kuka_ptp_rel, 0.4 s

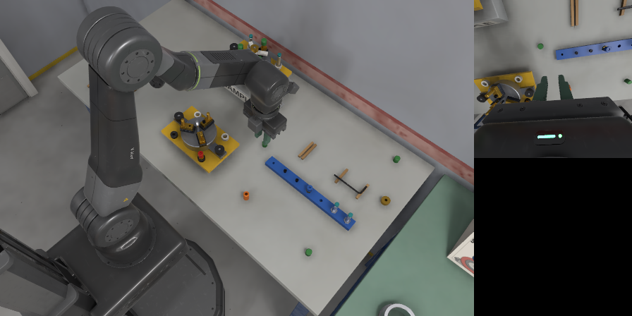R joints 5 29 94 1 57 -2, 495 -100 153, 0 1 -100, -5 -100 -1, 22. Torso joints 487. Base. Camera 34 -464 1068, 35 35 -87, 69 -72 -1

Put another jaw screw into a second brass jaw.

PTP_REL {A1 7.57, A2 9.54, A3 -4.03, A4 -0.05, A5 -5.20, A6 -10.27}
